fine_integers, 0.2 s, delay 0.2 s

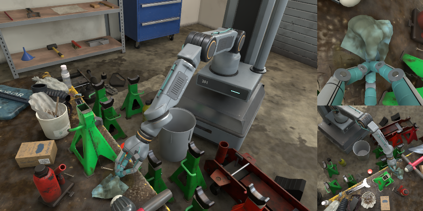R 861 -70 308, 59 -22 -77, -11 -97 19, 0, tips 0 -6 148, 7 2 149, -8 6 149. Camera 1205 296 980, -68 -43 -60, -56 83 4
86146,-6999,30822,27668,-624,9329,0,0,-632,14826,693,199,14899,-762,557,14942

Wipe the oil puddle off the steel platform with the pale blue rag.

86964,-5654,30782,27537,-596,9439,141,0,566,14222,-904,-503,13994,842,-544,13938
